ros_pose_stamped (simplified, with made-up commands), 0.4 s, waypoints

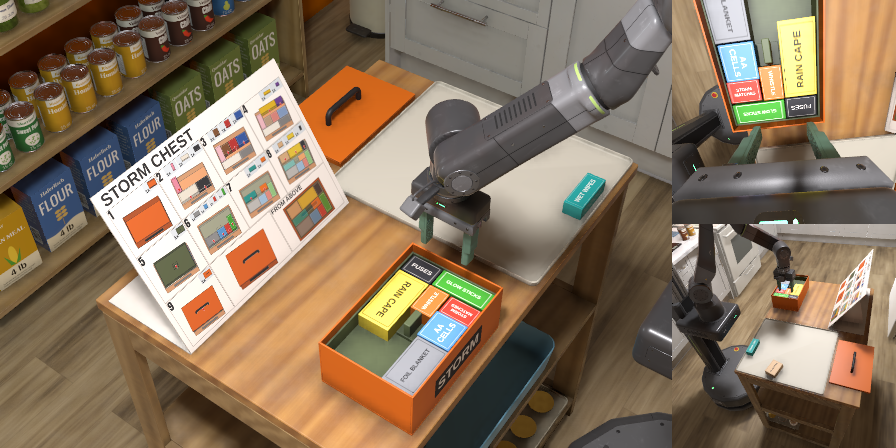R 457 218 149, 1 0 -100, 100 -3 1, 64. Camera -40 1092 1215, 44 -54 -71, -80 -60 -4
pose: {position: {x: 0.4574, y: 0.2180, z: 0.1494}, orientation: {x: 0.719, y: 0.695, z: 0.001, w: 0.004}}
gripper: {position: 0.0639}

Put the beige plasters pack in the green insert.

pose: {position: {x: 0.4844, y: 0.0724, z: 0.1499}, orientation: {x: 0.741, y: 0.671, z: -0.004, w: 0.005}}
